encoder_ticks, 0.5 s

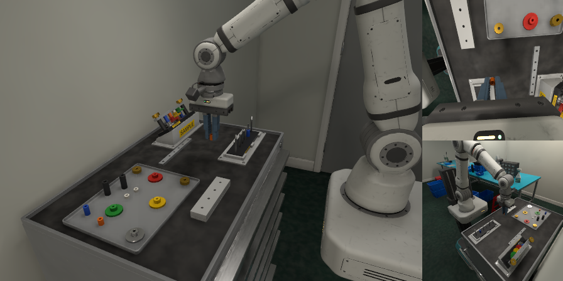R joints -8 12 114 0 54 -81, 500 62 103, 0 1 -100, 100 -3 0, 11. Torso joints 517. Base. Camera 207 726 457, 36 -81 -46, -92 -40 -2
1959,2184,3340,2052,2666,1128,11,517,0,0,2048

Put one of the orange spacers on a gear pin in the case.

2143,2129,3406,2048,2656,946,0,517,0,0,2048
